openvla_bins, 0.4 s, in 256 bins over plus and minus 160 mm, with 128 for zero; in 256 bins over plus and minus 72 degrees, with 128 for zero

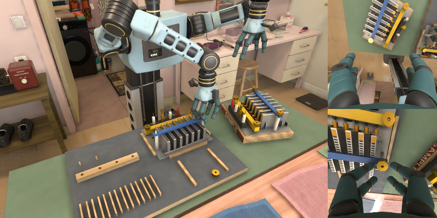R 161 27 835, 8 87 50, 81 -34 47, 33, tips 18 -24 131, 19 25 131, -19 19 131, -19 -20 130. L 353 -235 897, 3 83 56, -85 32 -43, 112, tips 19 66 131, 19 -66 131, -19 -66 131, -19 66 131. Base. Camera 607, -3 -83 -56

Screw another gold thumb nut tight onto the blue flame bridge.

131 125 131 127 100 109 70 128 128 128 128 128 128 128 129 127 128 127 128 128 128 128 128 128 128 255 128 128 128 128 128 128 128 128 128 128 128 128 128 128 128
